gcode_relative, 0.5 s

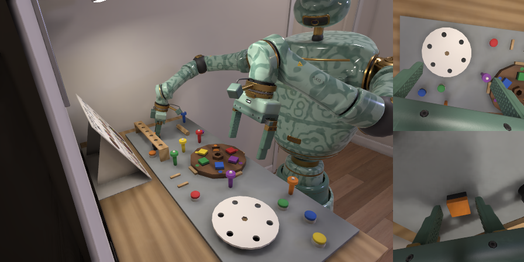R 481 -529 38, 22 -16 -96, 55 83 -1, 54. L 591 72 255, 22 -7 -97, -31 -95 0, 110. Base. Camera 1019 376 550, -59 -67 -45, -73 68 -5

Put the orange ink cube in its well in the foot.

T1 G91 G1 X0.0 Y-0.2 Z7.3 A0.0 B-0.2 C0.0 S19.7
